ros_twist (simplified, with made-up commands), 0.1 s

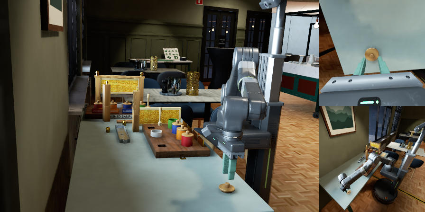R 365 649 65, 0 0 -100, -2 -100 0, 36. Base. Camera 820 1559 503, -22 -95 -22, -98 21 4

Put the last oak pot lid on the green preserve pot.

twist: {linear: {x: -0.001, y: -0.001, z: -0.100}, angular: {x: 0.00, y: 0.00, z: 0.00}}
gripper: {position: 0.036}
cmd_vel: {linear: {x: 0.000, y: 0.000}, angular: {z: 0.00}}
